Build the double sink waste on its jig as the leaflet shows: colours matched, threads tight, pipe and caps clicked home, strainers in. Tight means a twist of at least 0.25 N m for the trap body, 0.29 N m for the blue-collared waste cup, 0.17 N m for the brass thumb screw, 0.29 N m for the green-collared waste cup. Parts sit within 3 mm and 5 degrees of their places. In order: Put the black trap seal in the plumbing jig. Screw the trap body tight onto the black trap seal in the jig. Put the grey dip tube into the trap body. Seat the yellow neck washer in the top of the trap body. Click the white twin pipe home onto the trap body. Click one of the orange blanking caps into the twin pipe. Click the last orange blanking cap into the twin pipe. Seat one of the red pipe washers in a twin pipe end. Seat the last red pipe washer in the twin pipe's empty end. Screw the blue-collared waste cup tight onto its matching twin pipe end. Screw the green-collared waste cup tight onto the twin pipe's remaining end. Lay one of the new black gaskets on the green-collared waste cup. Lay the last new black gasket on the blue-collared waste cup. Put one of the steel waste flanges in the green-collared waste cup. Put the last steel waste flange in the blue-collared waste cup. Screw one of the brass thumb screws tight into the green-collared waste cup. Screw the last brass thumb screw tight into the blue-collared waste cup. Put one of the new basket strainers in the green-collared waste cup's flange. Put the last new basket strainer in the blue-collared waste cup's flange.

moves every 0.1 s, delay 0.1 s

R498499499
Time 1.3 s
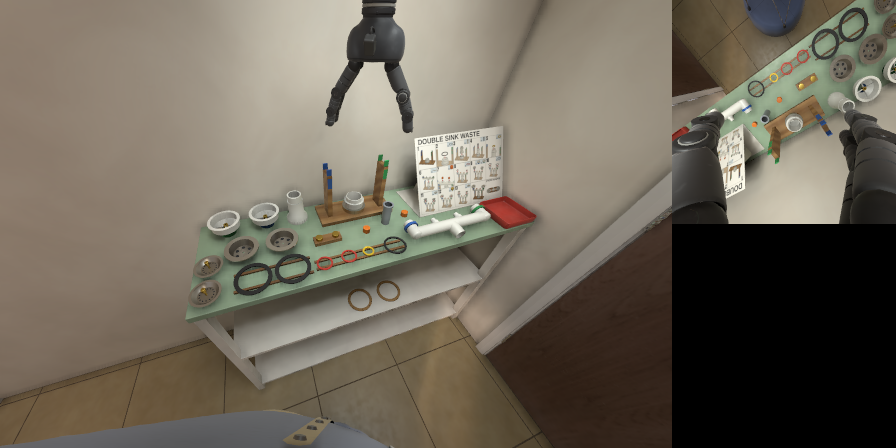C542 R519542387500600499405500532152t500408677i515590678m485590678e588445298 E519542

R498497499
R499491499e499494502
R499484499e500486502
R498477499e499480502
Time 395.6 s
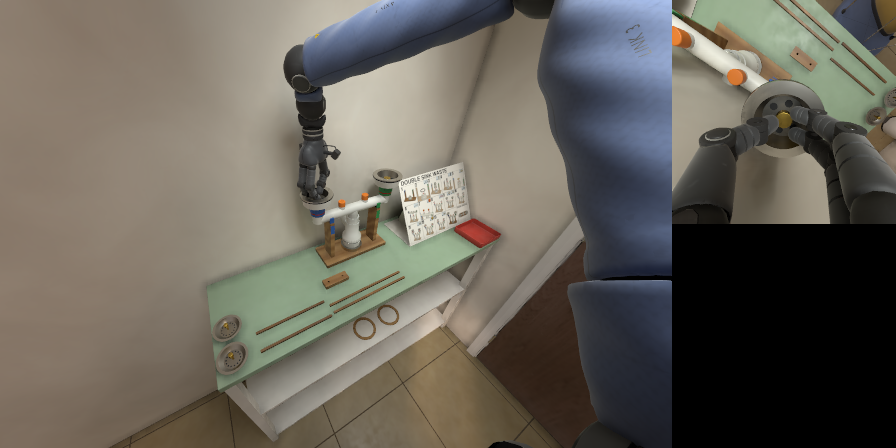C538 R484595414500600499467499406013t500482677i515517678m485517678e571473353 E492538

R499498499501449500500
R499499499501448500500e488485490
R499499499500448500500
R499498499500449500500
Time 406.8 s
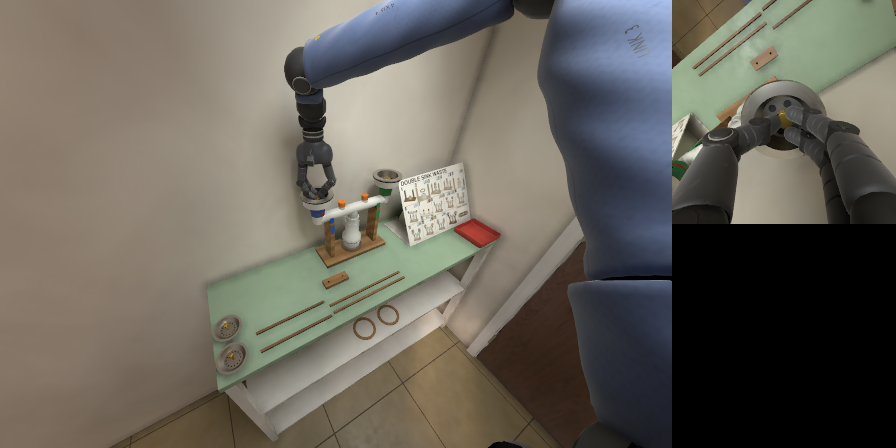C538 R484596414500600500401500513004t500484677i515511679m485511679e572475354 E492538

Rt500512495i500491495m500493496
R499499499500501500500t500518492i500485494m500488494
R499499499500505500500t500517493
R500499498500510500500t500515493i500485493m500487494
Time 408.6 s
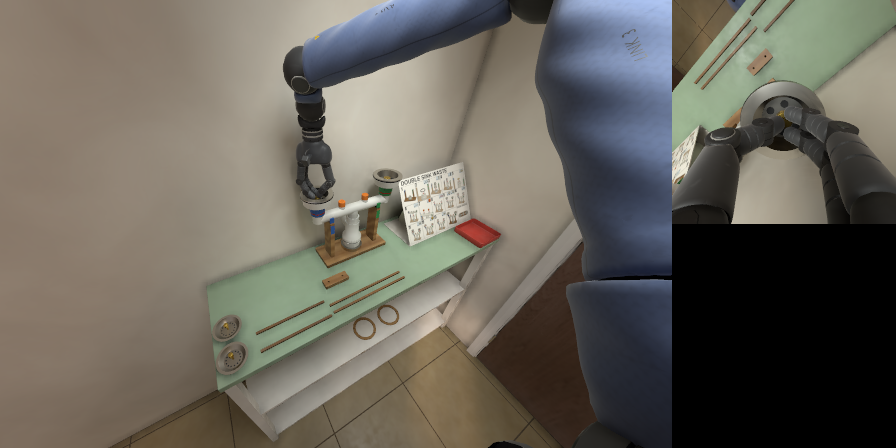C538 R484595414500600500401500514000t500489675i515511678m485510677e572475354 E492538

R499497498501451500500t500492502i500508500m500508501e490486492
R499499498501450500500i500504500m500504500
R499500499501451500500t500499500i500501500m500501500
R499501499500465500500e490493495
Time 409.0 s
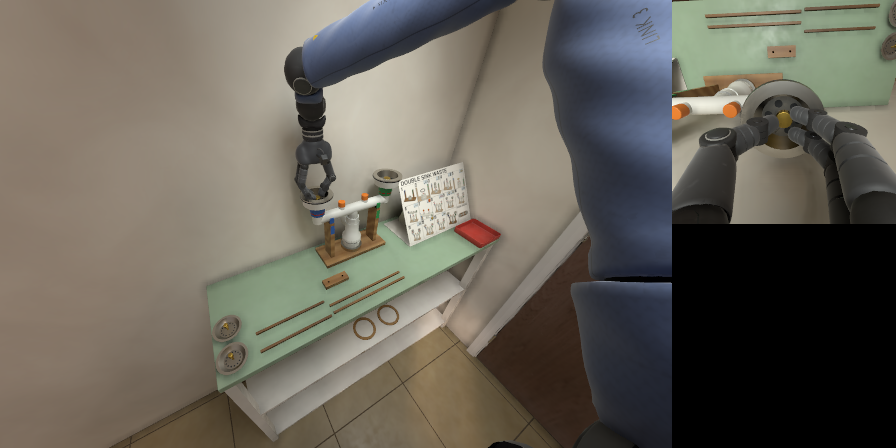C538 R484595414500600500417500445014t500481677i515517678m485517678e568469350 E492538

R499500499500485500500
hold
hold
Rt500505500i500496500m500496500e501506505
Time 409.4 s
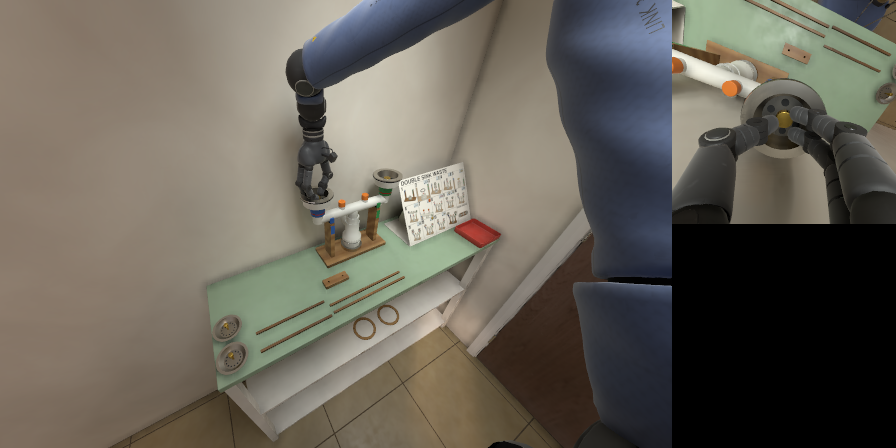C538 R484596414499600500431500428012t500481677i515517678m485516678e567467349 E492538

Re503510508
R499499499500501500500t500505500i500496500m500495500e504511508
R499499499t500506499i500496500m500495500e504511508
R499499498500501500500t500506499i500496500m500495500e504511508
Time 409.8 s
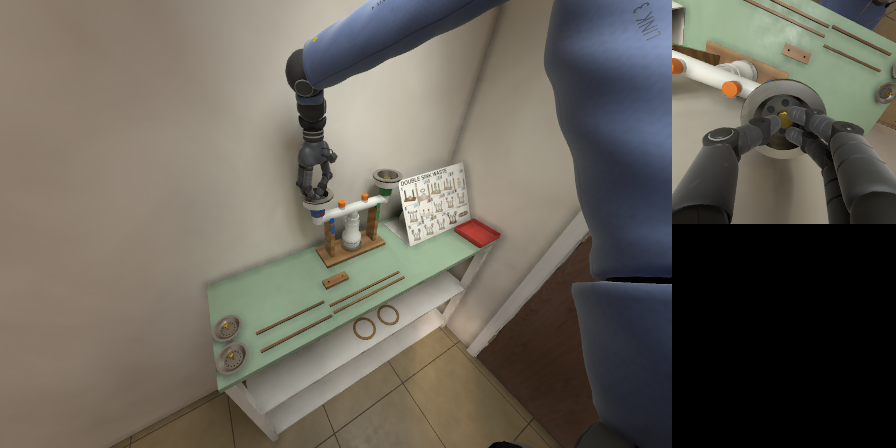C538 R484596414499600500430499428005t500485677i515513678m485512678e569470351 E492538

Rt500506499i500501500m500495500e503511508
R498500498500501499500t500504498i500497498m500497498e503512508
R499500498500502499500t500512494i500490496m500490495e503512508
R499501499500506500500t500519489i500484493m500484491
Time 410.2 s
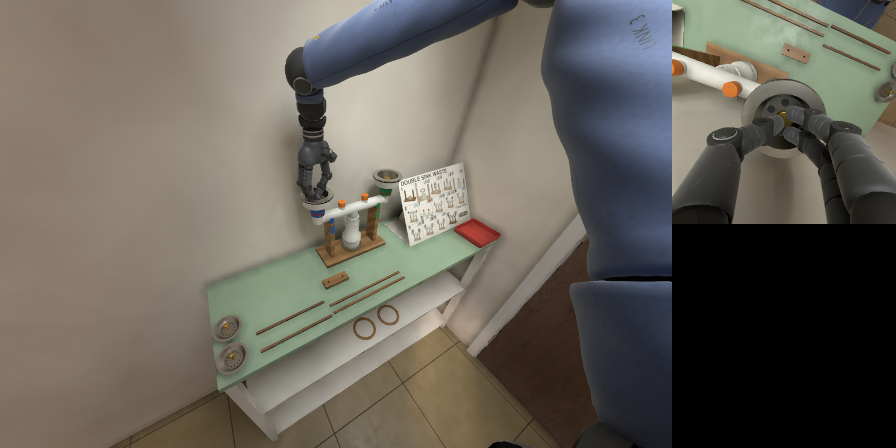C538 R483596414500600500429500429000t500489676i515511677m485510678e571474353 E492538

R499500499500511500500t500521488i500483492m500482491
R499500499500514500500
R499500499500514500500t500521489
R499500499500511500500m500482491
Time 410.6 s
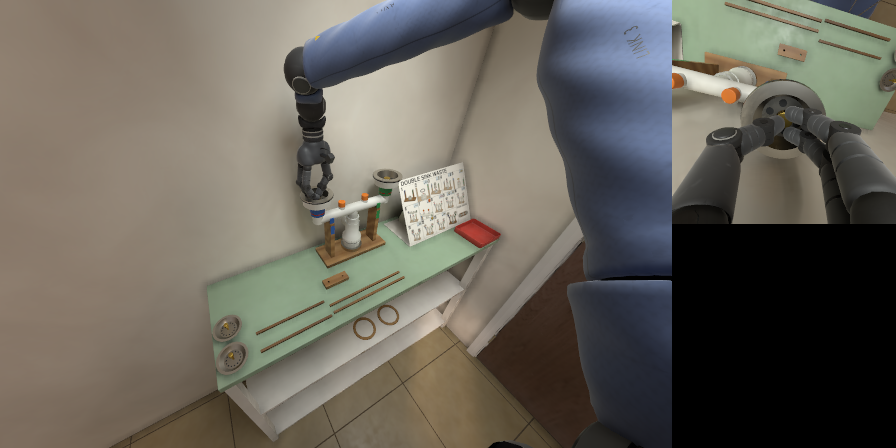C538 R484596414500600500419500441000t500490676i515510677m485511678e572476355 E492538

R499499499500496500500
hold
hold
hold
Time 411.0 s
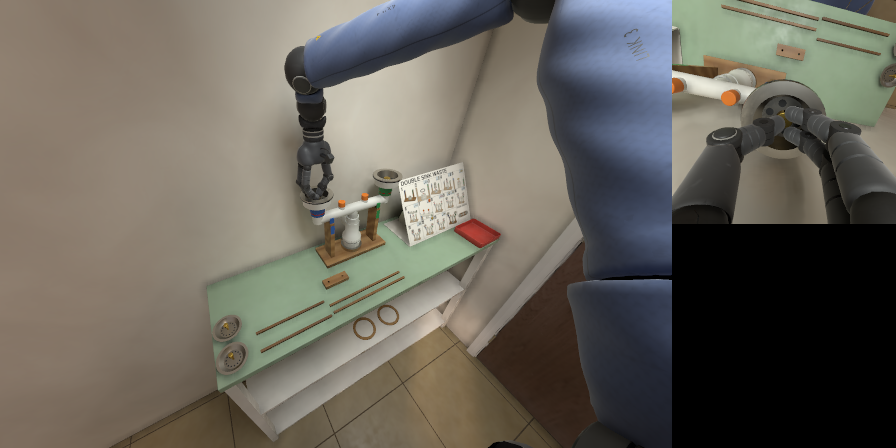C538 R484596414499600500420500440000t500490676i515510677m485511678e573476355 E492538

hold
Rt500519490i500485493m500483492
Rt500511494i500492496m500490495
Rt500498499i500502499m500501498
Rt500492501i500506501m500506500
Rt500491501i500507501m500507500
Rt500490502
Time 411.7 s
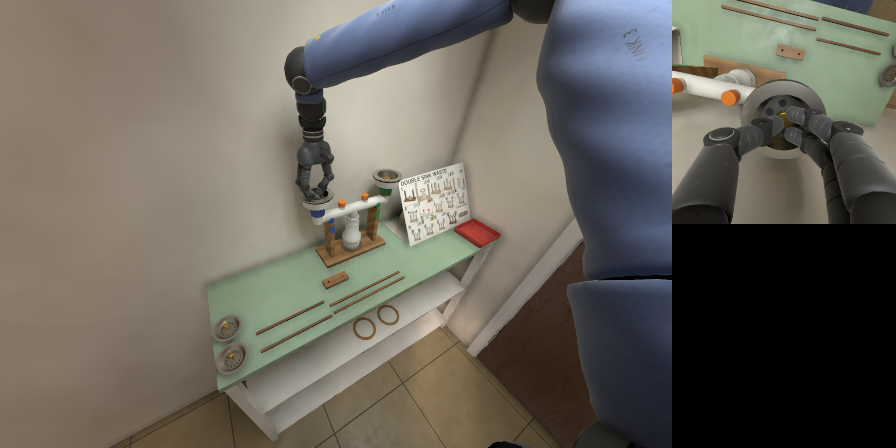C538 R484596414500600500420500440008t500484676i515515678m485515678e573476355 E492538

R499498498t500496501
Rt500500501i500501500m500501500
Rt500502500
R499498499
R499497499
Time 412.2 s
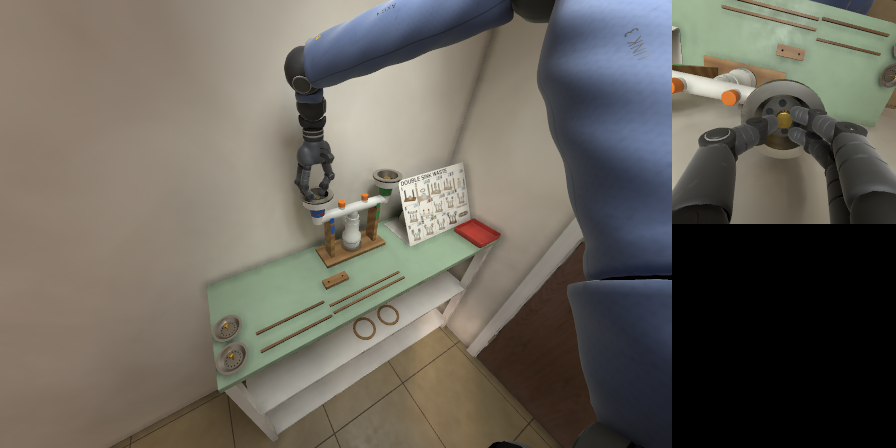C538 R484595414500600500420500440013t500481677i515517678m485518678e573476355 E492538

R499496498
hold
hold
hold
R498487499t500494500i500505500m500505500
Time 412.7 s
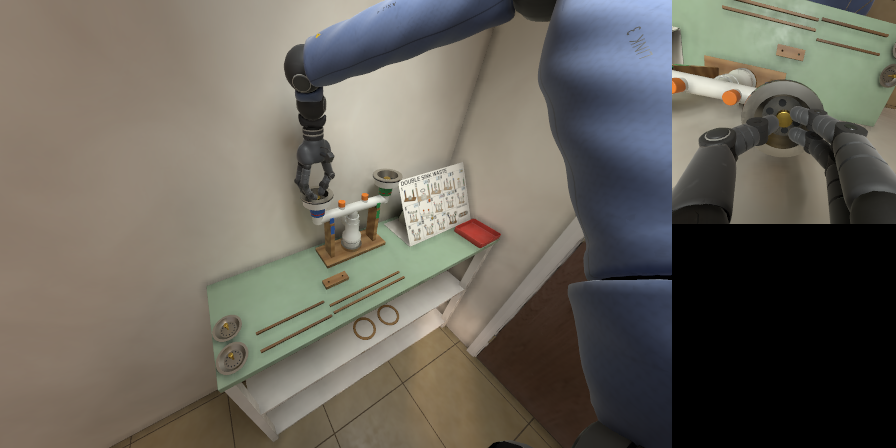C538 R484595414500600500420500440013t500482677i515517678m485518678e573476354 E492538

R498476497
R494477488500498500500
R489486478500496499500e495490493
R481494467500493499500i500501500e493492495
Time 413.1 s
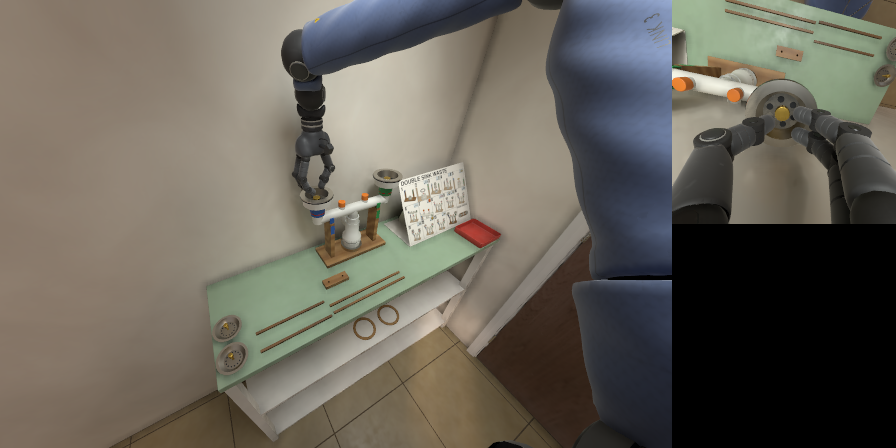C538 R482587411499600500421500438023t500476677i515522678m485522678e572471351 E492538

R475502457500490500500e492495498
R471514451500486500500e490500501
R469522449500483500500e485504505
R469530449499481500500e481509508
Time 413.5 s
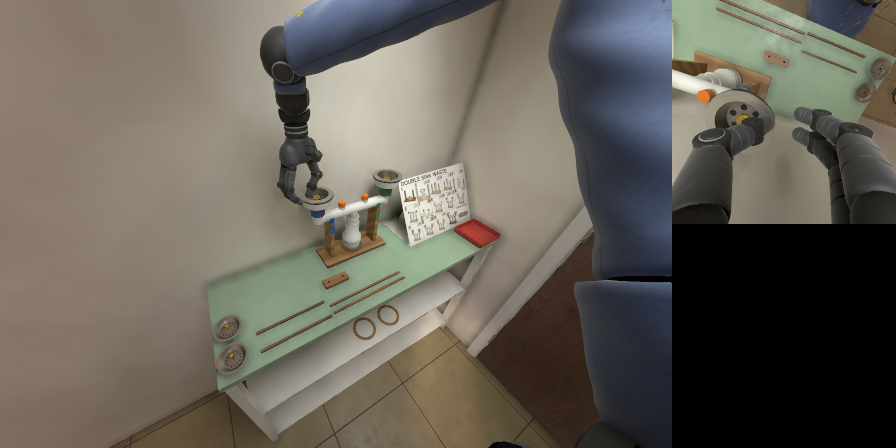C538 R472591393500600501433501426024t500476677i515522678m485522678e567469350 E492538

R468534449499479500500e477511510
R469538451499477500500e473514511
R469539452500475500500e469514511
R469542453500474501500e466517511
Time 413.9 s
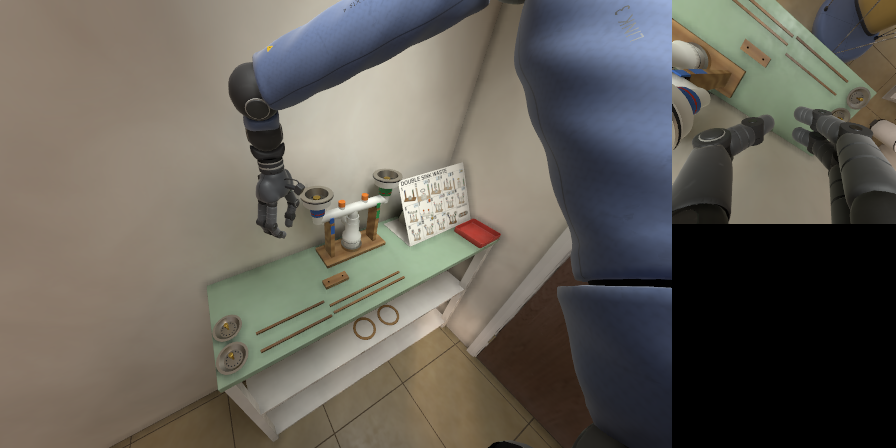C538 R459606372501600501461501408024t500476677i515522678m485522678e554473354 E492538

R470542454499474501500e463518510
R471543454499475500500e459520509
R471543454500475500500e456522508
R471543455500476501500e454524506
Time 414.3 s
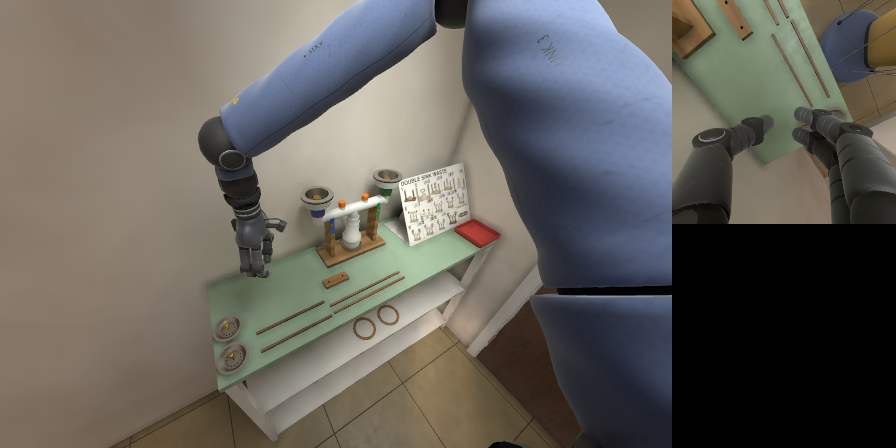C538 R446625352501600500499500400024t500476677i515522678m485522678e535481357 E492538

R471543455500477501500e452525504
R471543454499479501500e450527501
R471541454500481500500
R472538456500484500500
